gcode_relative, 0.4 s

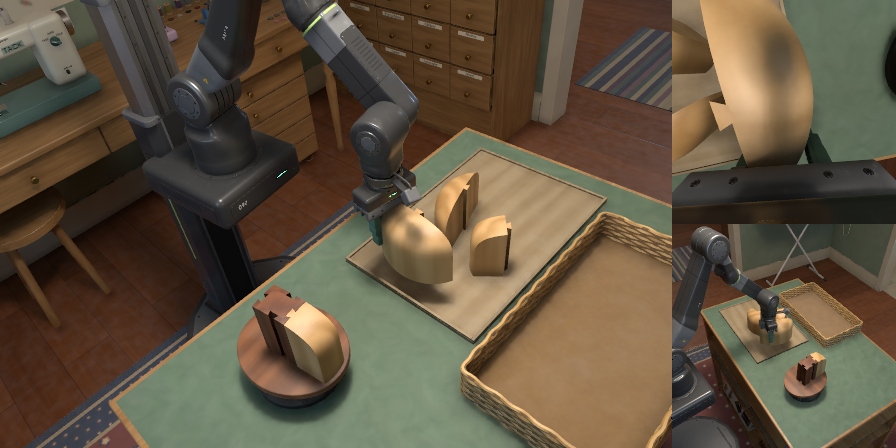R 535 -10 110, 1 0 -100, -29 -96 0, 43. Base. Camera 1012 -601 840, -53 51 -67, 77 62 -14

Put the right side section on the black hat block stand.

G91 G1 X6.9 Y-59.1 Z58.3 A-0.1 B0.5 C2.7 S33.2
